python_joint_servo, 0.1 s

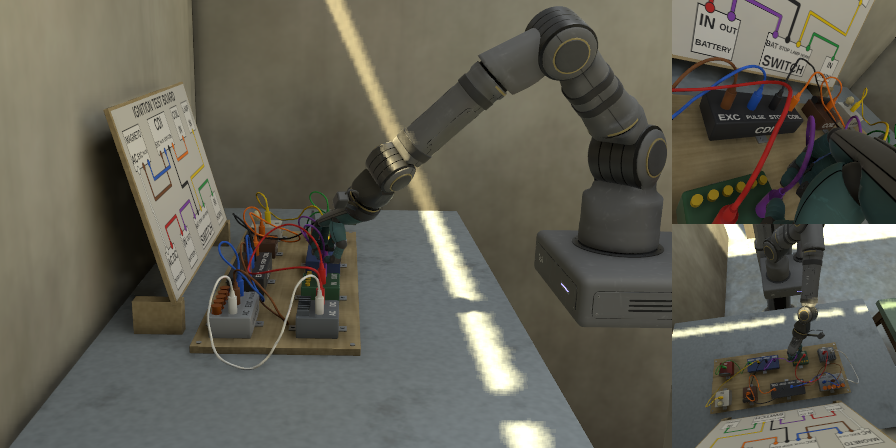R joints -41 40 -36 104 -28 19 101, 567 18 70, 20 12 -97, 57 -82 1, 7, tips 15 26 90, 15 53 91, 6 37 59. Torso joints 520. Base. Camera 535 1271 470, 1 -97 -26, -100 -1 1
arm.servo_j([-0.710, 0.703, -0.636, 1.821, -0.491, 0.328, 1.763])
arm.gripper.move(0.007)
arm.move_thumb(0.015, 0.026, 0.090)
arm.move_index(0.015, 0.053, 0.091)
arm.move_middle(0.006, 0.037, 0.059)
torso.move(0.520)
base.move(0.000, 0.000, 0.000)

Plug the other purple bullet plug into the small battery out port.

arm.servo_j([-0.726, 0.666, -0.655, 1.857, -0.502, 0.327, 1.758])
arm.gripper.move(0.013)
arm.move_thumb(0.014, 0.021, 0.091)
arm.move_index(0.014, 0.057, 0.092)
arm.move_middle(0.006, 0.037, 0.062)
